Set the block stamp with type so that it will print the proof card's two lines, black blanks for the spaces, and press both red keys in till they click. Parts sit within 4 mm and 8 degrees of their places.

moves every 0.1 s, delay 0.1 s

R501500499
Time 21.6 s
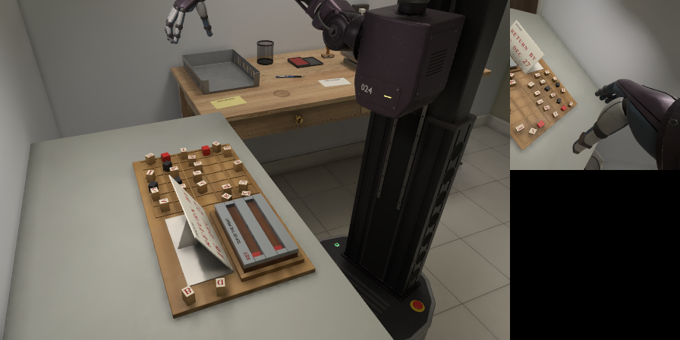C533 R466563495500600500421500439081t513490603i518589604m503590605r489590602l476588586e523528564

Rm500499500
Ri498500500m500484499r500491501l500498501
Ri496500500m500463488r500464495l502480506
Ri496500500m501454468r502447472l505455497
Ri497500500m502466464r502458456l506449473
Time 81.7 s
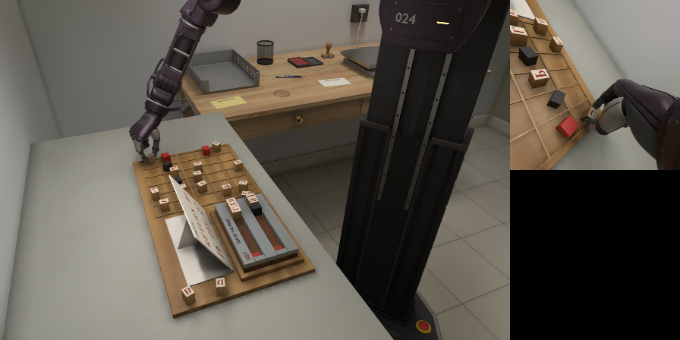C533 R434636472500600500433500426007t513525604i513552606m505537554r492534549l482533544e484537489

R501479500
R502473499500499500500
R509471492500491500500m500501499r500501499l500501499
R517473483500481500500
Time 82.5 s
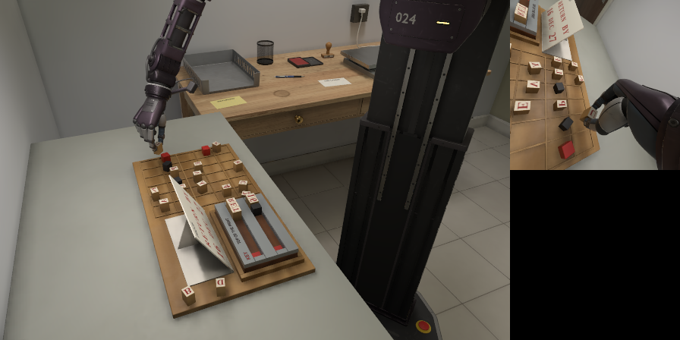C533 R447622458499600500480500402008t513525604i513552606m505538552r492535547l482535543e484523494

R540500458500452499500
R541500457500452499500
R541500457500452500500
R540500458500452500500
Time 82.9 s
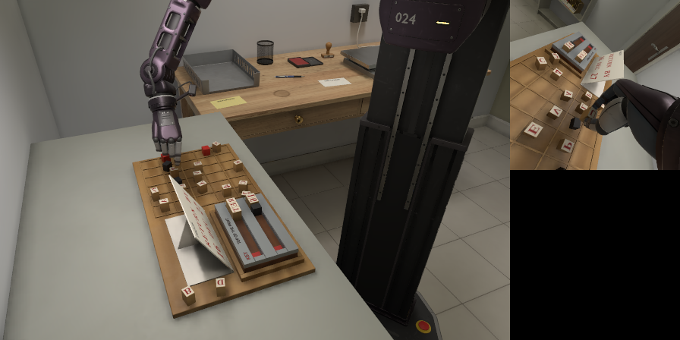C533 R462622441500600499544500410008t513525604i513552606m505538552r492535547l482535543e481526488

R540500458500453500500e490511464
R540500458500453500500
R540499457500452500500
R540500459501453500500
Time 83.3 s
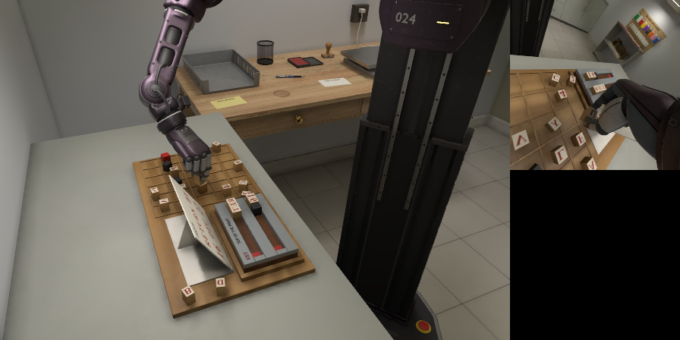C533 R477622425500600499589500455008t513525604i513552606m505538552r492535547l482535543e478530473

R540500458501453500500
R540500458500453500500
R535500463500458500500
R530501470500465500500
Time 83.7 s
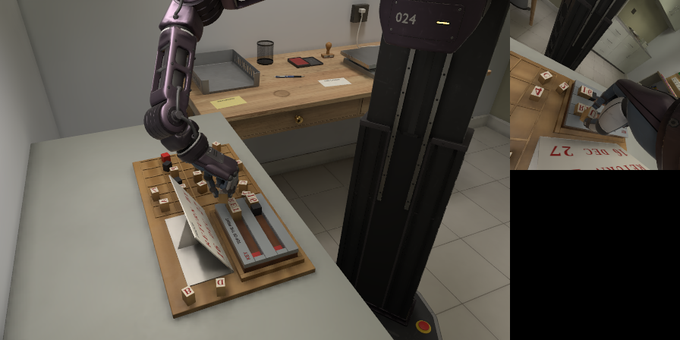C533 R492622409500600500599500515008t513525604i513552606m505538552r492535547l482535543e478535451

R521502480500476500500
R512502489500487500500
hold
R502500499
